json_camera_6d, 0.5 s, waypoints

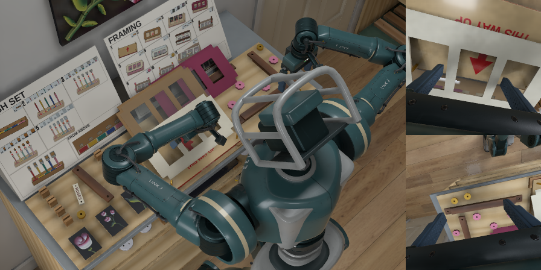R 287 -179 1826, -3 55 83, -73 56 -39, 110. L -47 -1 1833, -28 28 92, -74 54 -39, 110. Base. Camera 1588, 3 -55 -83
{"right": {"position": [0.287, -0.179, 1.826], "rotation": [0.679, 0.621, -0.391, -0.733, 0.555, -0.392], "gripper": 0.110}, "left": {"position": [-0.047, -0.001, 1.833], "rotation": [0.609, 0.791, -0.054, -0.742, 0.545, -0.390], "gripper": 0.110}, "base": [0.000, 0.000, 0.000]}

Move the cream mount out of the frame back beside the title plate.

{"right": {"position": [0.287, -0.179, 1.826], "rotation": [0.679, 0.621, -0.391, -0.733, 0.555, -0.392], "gripper": 0.110}, "left": {"position": [-0.047, -0.002, 1.833], "rotation": [0.609, 0.791, -0.054, -0.743, 0.545, -0.389], "gripper": 0.084}, "base": [0.000, 0.000, 0.000]}
